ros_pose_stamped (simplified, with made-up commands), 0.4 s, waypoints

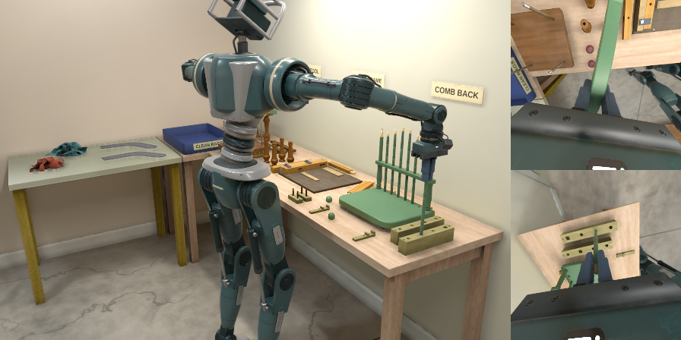R 260 -625 257, -1 1 -100, -96 27 1, 8. L 453 485 344, 1 -1 -100, -56 -83 0, 19. Base. Camera -1093 -1319 765, 63 71 -31, 74 -67 -3
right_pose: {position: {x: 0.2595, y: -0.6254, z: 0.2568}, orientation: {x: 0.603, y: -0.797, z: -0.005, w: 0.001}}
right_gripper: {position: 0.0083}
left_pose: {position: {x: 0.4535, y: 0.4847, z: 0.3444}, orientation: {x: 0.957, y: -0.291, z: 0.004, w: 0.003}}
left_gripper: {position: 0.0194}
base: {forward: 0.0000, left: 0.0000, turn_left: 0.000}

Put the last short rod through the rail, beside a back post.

right_pose: {position: {x: 0.2681, y: -0.6195, z: 0.3340}, orientation: {x: 0.607, y: -0.795, z: -0.007, w: 0.001}}
right_gripper: {position: 0.0003}
left_pose: {position: {x: 0.4534, y: 0.4852, z: 0.3445}, orientation: {x: 0.957, y: -0.291, z: 0.004, w: 0.004}}
left_gripper: {position: 0.0001}
base: {forward: 0.0000, left: -0.0002, turn_left: 0.000}
